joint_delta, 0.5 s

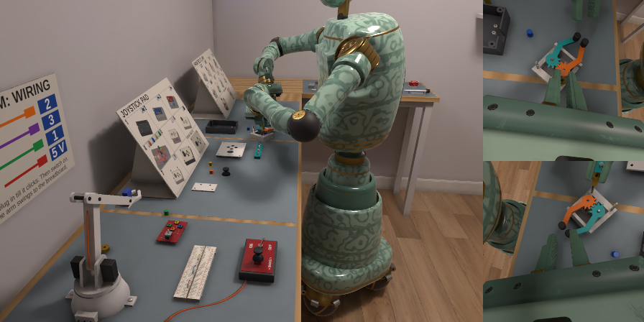R joints 82 52 -94 130 -105 60 -52, 329 -72 886, -17 58 -80, 95 30 1, 21. L joints 58 45 -68 120 -111 70 -60, 369 44 875, -15 -69 -71, -98 21 0, 10. Torso joints 282. Base. Camera 416 1451 1372, 3 -90 -43, -100 -3 -1

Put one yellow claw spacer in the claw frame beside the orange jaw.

L487499494489497489488490 B500500500
